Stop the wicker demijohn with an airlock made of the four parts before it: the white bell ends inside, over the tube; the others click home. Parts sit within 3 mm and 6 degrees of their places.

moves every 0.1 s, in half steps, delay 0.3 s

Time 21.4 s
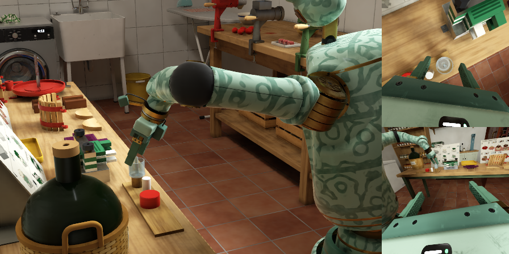C518 R579613681416507446445487583110e674628660 L459629574459590513529500596069e498559500

hold
hold
L500500500500500500466
hold
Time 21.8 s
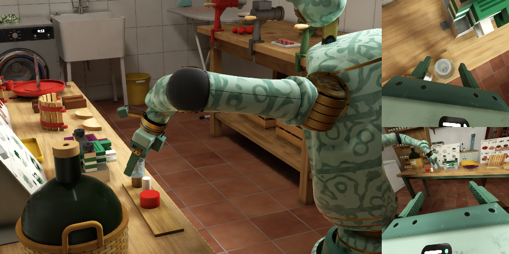C518 R579613681416507446445487582110e674628660 L459634575459590513529500596069e497561501

hold
hold
hold
L503498499500500500492
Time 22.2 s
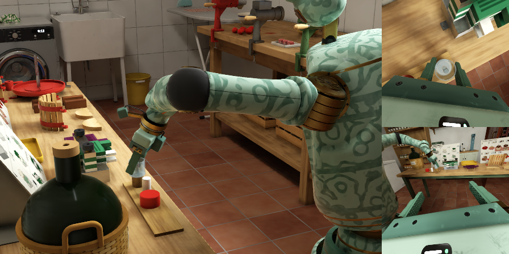C518 R579613681416507446445487582110e674628660 L458634575459590513529500596043e497561501

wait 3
L500488500
L500474500
L500456500
L500442500e509478493
L501426498e510474489
